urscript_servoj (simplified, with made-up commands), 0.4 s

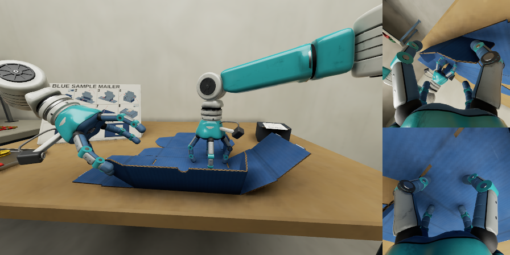R joints 89 25 -84 68 93 -78 -24, 528 -55 15, 0 1 -100, 8 100 1, 79, tips 0 -46 124, 47 0 123, 0 47 123, -45 0 123. L joints 61 71 -65 113 122 -42 -54, 427 147 91, 3 -79 -62, -1 62 -79, 113, tips 0 63 123, 62 0 124, 0 -63 123, -62 0 124. Torso joints 367. Base. Head 0 14. Camera 169 0 208, 97 0 -25, 0 -100 0
right: servoj([1.5531, 0.4304, -1.4682, 1.1933, 1.6193, -1.3622, -0.4266])
right: rq_move(95)
right: set_thumb([0.000, -0.046, 0.124])
right: set_index([0.047, 0.000, 0.123])
right: set_middle([0.000, 0.047, 0.123])
right: set_ring([-0.045, 0.000, 0.123])
left: servoj([1.0724, 1.2381, -1.1344, 1.9705, 2.1373, -0.7370, -0.9487])
left: rq_move(27)
left: set_thumb([0.000, 0.063, 0.123])
left: set_index([0.062, 0.000, 0.124])
left: set_middle([0.000, -0.063, 0.123])
left: set_ring([-0.062, 0.000, 0.124])
set_torso([0.367])
set_base([0.000, 0.000, 0.0000])
set_head([0.0013, 0.2492])

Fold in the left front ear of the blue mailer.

right: servoj([1.5381, 0.4190, -1.4775, 1.1770, 1.6149, -1.3532, -0.4354])
right: rq_move(93)
right: set_thumb([0.000, -0.046, 0.123])
right: set_index([0.046, 0.000, 0.125])
right: set_ring([-0.049, 0.000, 0.124])
left: servoj([1.1646, 1.0592, -1.1385, 1.7575, 2.1701, -0.8571, -1.0041])
left: rq_move(28)
left: set_index([0.063, 0.000, 0.124])
set_torso([0.366])
set_base([0.000, 0.000, 0.0002])
